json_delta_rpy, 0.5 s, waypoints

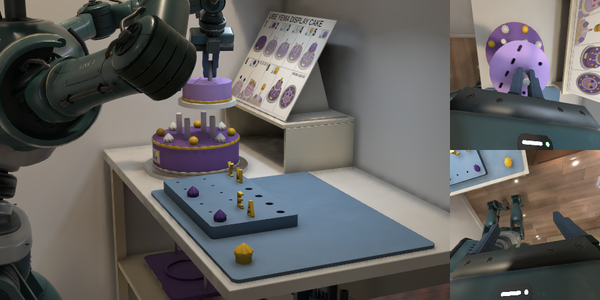R 231 -260 375, 0 0 -100, 0 -100 0, 110. L 549 400 275, 6 34 -94, 98 -21 -1, 12. Base. Camera -88 -1372 557, 35 90 -26, 93 -36 -1

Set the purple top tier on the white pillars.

{"right": {"position": {"x": 0.1, "y": -0.2, "z": -0.4}}, "left": {"position": {"x": -16.6, "y": 43.9, "z": -10.5}, "rotation": {"roll": -0.2, "pitch": -0.1, "yaw": 20.8}, "grip": 0.00}}
